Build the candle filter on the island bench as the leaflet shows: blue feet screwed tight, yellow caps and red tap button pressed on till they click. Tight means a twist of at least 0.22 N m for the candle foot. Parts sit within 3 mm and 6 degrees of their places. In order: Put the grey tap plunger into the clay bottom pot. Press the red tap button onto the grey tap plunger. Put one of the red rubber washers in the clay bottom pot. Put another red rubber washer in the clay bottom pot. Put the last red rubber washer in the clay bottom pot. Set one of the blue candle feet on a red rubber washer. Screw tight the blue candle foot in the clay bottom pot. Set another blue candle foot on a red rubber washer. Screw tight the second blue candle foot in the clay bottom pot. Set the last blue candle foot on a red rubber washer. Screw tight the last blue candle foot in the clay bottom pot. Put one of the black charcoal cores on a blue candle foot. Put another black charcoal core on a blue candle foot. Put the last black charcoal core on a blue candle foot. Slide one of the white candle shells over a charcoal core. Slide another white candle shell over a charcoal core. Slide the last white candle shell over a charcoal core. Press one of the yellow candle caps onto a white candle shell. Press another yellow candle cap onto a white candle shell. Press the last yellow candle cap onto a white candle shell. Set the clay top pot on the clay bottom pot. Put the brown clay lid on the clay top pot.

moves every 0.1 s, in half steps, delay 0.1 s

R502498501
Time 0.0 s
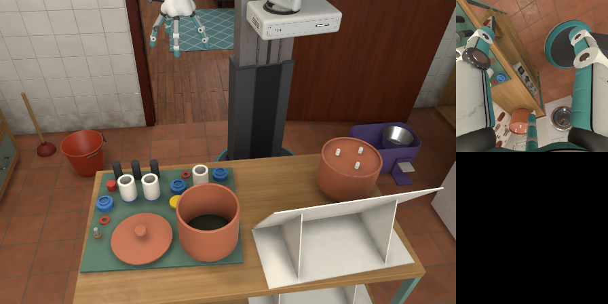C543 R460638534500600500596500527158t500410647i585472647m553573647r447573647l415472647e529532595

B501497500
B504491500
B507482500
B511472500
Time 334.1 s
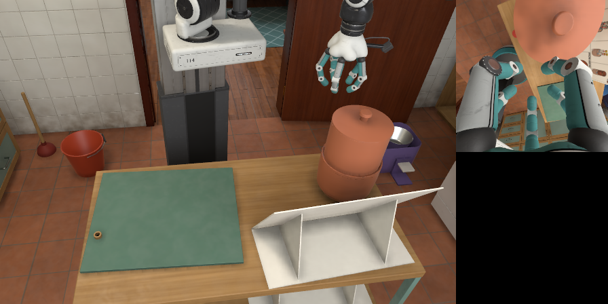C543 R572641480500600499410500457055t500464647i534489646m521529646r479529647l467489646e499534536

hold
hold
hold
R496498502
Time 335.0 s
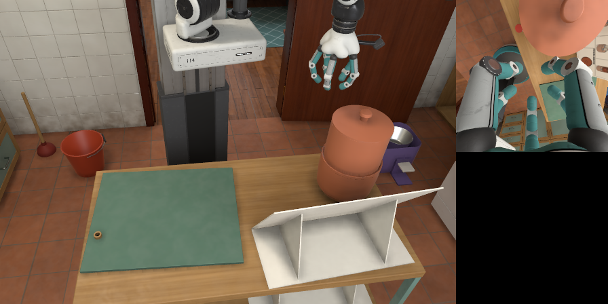C543 R571641481500600500410500457055t500464647i534489646m521529646r479529647l466489646e498533537

hold
hold
hold
hold
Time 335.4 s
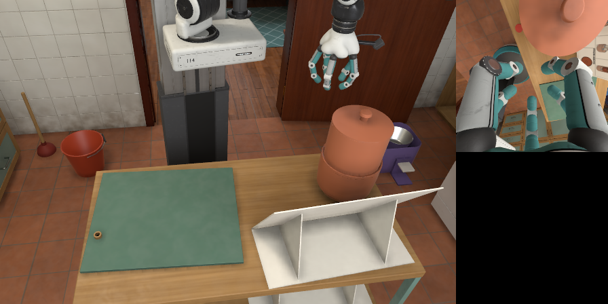C543 R571641481500600500410500457055t500464647i534489646m521529646r479529647l466489646e498533537

hold
hold
hold
hold
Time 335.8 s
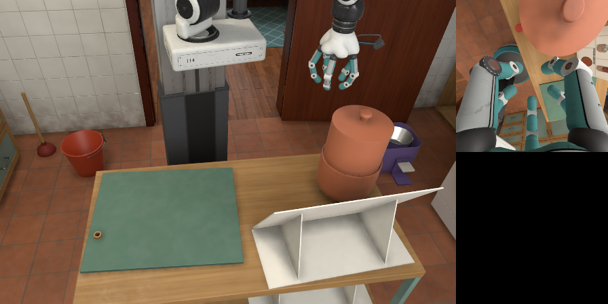C543 R571641481500600500410500457055t500464647i534489646m521529646r479529647l466489646e498533536

done
